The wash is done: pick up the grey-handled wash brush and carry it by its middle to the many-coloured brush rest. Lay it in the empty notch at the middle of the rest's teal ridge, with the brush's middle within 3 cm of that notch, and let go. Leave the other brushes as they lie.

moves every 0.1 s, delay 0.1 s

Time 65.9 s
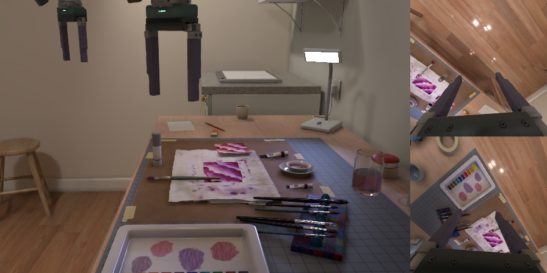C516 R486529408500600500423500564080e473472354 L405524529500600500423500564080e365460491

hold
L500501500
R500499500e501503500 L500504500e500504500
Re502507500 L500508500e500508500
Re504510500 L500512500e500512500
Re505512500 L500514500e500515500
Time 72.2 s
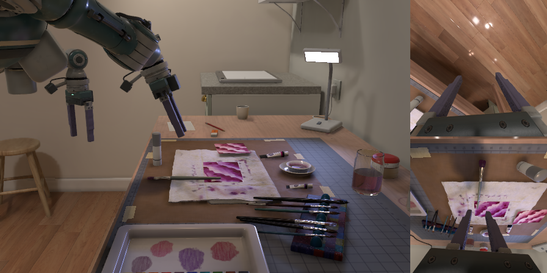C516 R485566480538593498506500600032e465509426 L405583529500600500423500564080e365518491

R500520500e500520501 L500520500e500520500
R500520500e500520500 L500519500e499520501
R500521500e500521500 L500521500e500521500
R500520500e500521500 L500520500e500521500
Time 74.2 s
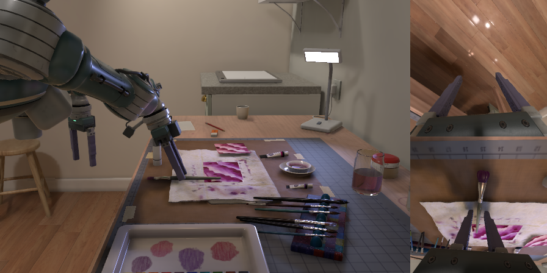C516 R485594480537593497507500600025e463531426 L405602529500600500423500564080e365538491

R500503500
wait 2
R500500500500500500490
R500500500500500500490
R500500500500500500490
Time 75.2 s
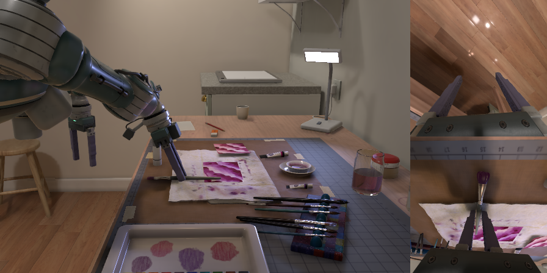C516 R485595480538593497507500600015e462531426 L405602529500600500423500564080e365538491

hold
hold
hold
R500500500500500500497
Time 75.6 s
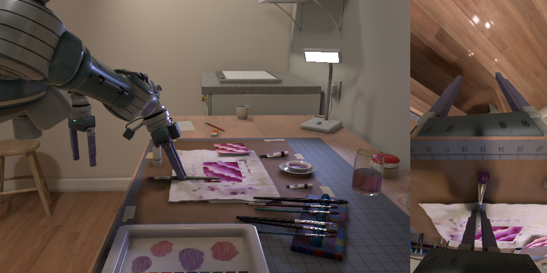C516 R485595480538593497507500600010e462531426 L405602529500600500423500564080e365538491

hold
hold
R500495500
R501488499
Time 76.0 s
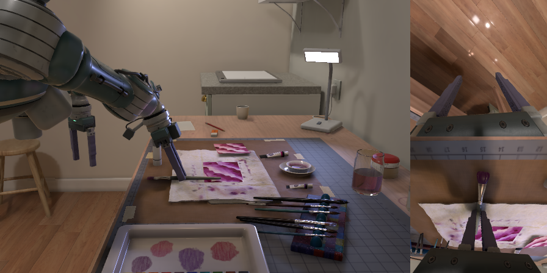C516 R485595480538593497507500600010e462531426 L405602529500600500423500564080e365538491

R506478495500501500500
R513470489499502499500
R523467480499503498500
R532470471499505497500
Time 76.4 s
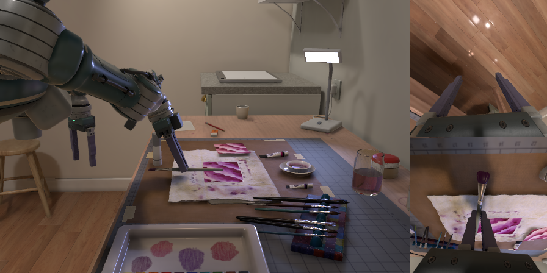C516 R487587478538592497508500600010e467530424 L405602529500600500423500564080e365538491

R539478465499506497500
R541485462498506496500e531498472
R542490461498506496500
R543493461498507496500
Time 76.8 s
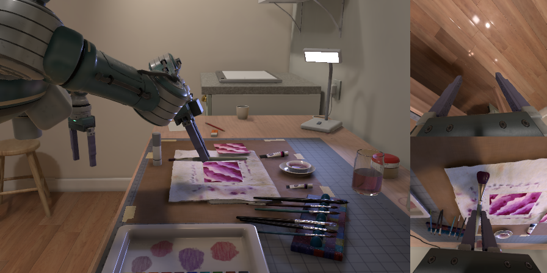C516 R502577464542591493515500599010e480530413 L405602529500600500423500564080e365538491

R543497461498508496500
R543499461498508495500
R543500461499507495500
R543502461499507495500
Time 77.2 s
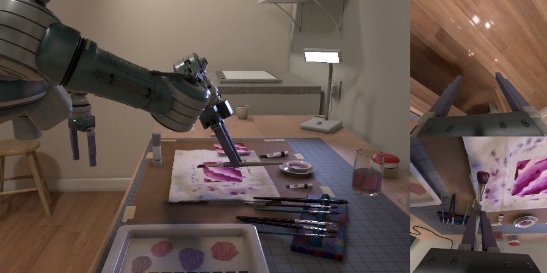C516 R520575448546588486526501597010e489530401 L405602529500600500423500564080e365538491

R543504461499507495500
R542506461498507496500e509495477
R540508464498507496500e507494482
R536509468499506496500
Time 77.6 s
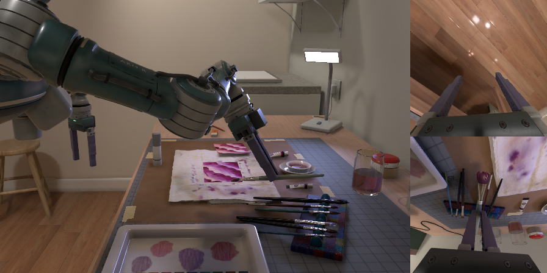C516 R538576431550585480536501593010e493529390 L405602529500600500423500564080e365538491

R529512473499505496500
R521512480500504497500
R513511488500503498500
R507509494
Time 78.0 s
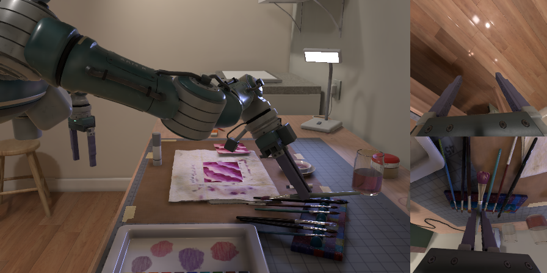C516 R550581420552582475543501590010e494529385 L405602529500600500423500564080e365538491

hold
hold
hold
hold
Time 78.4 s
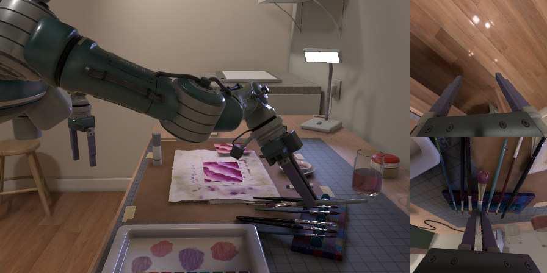C516 R552583418552581474544500590010e494529385 L405602529500600500423500564080e365538491

hold
R500505501500501500500
R500510502
R500513501500502500500
R500514501
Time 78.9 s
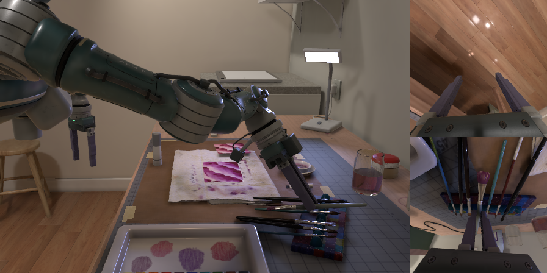C516 R552586419552581474545500589010e494530386 L405602529500600500423500564080e365538491

R500513500
R500510500
R500506500
R500503501
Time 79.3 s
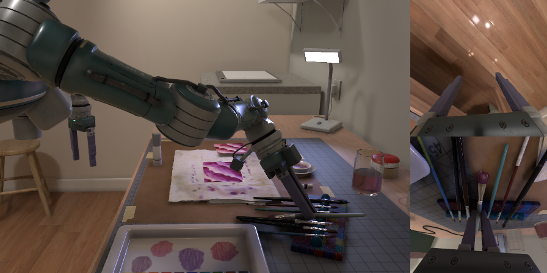C516 R552591419552581473546500589010e492532388 L405602529500600500423500564080e365538491

R500503501500500500500
hold
hold
R500503500500500500503
hold
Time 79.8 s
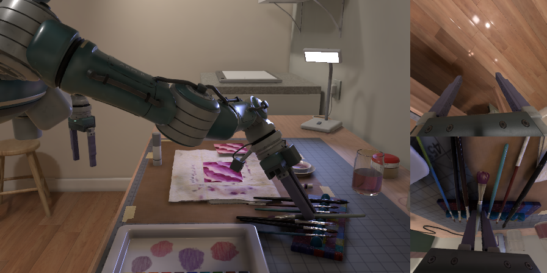C516 R552591419552581473546500589010e492532389 L405602529500600500423500564080e365538491

hold
hold
hold
hold
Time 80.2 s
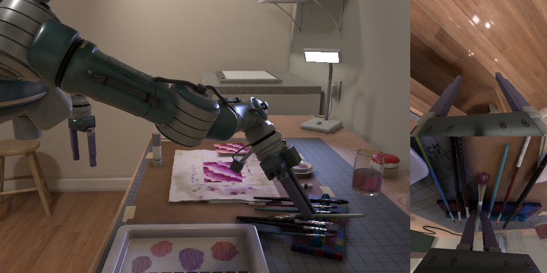C516 R552592419551581473546501589013e492532389 L405602529500600500423500564080e365538491

R500499501
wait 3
R500497500
R500493500
R500487500
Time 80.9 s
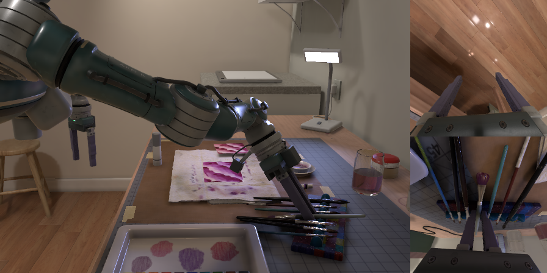C516 R552591419552581473546500589013e492532389 L405602529500600500423500564080e365538491

R500481499
R501474500
R500468500500500500540
R500468500500500500540
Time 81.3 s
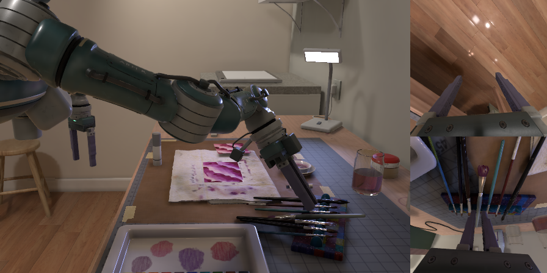C516 R552583419552581473546500589013e494530387 L405602529500600500423500564080e365538491

R500472500500500500540
R500479500500501500540
R500487500500501500540
R500494500500500500540
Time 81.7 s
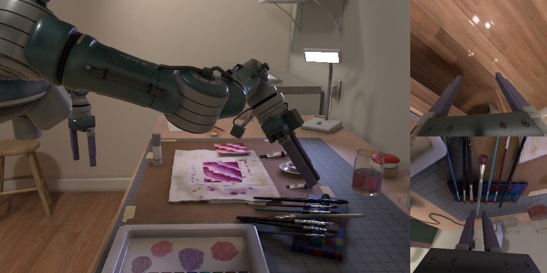C516 R552572419552581473546500589020e496526386 L405602529500600500423500564080e365538491

R500498500500500500540
R500500500500500500540
R500501500500500500533
hold
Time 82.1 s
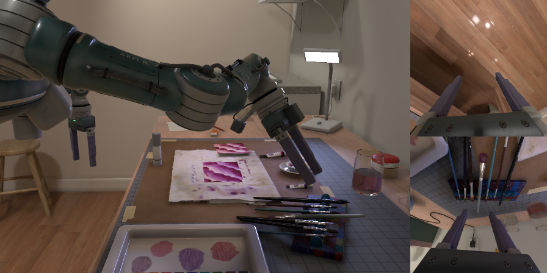C516 R552570419552581473546500589056e496525386 L405602529500600500423500564080e365538491

hold
hold
hold
hold
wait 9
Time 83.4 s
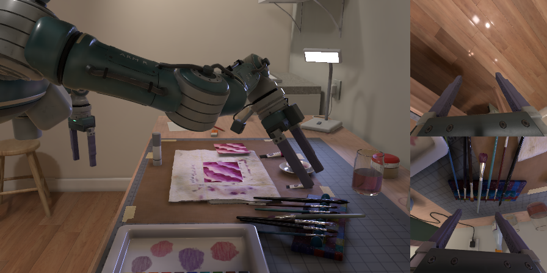C516 R552570419552581473546500589080e496525386 L405602529500600500423500564080e365538491

hold
hold
hold
hold
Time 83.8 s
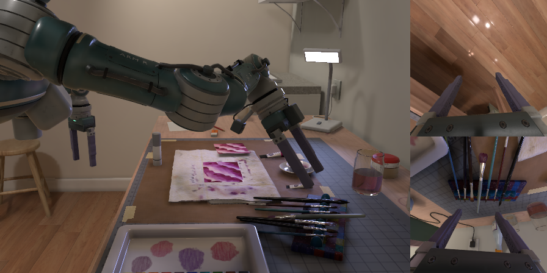C516 R552570419552581473546500589080e496525386 L405602529500600500423500564080e365538491

done
